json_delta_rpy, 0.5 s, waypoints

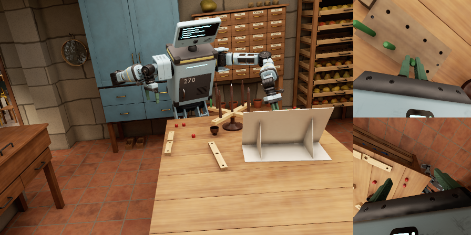R 313 -394 1027, 0 0 -100, -94 -34 0, 110. L 604 377 864, 41 3 -91, 8 -100 0, 13. Base. Camera 2060 -695 1567, -90 23 -36, 29 95 -11

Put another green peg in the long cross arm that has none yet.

{"right": {"position": {"x": -0.1, "y": -0.2, "z": 0.2}}, "left": {"position": {"x": -46.8, "y": -38.8, "z": 72.3}, "rotation": {"roll": -1.8, "pitch": -0.2, "yaw": -16.2}, "grip": 0.00}, "base": {"forward": 0.0, "left": -0.1, "turn_left": 0.0}}
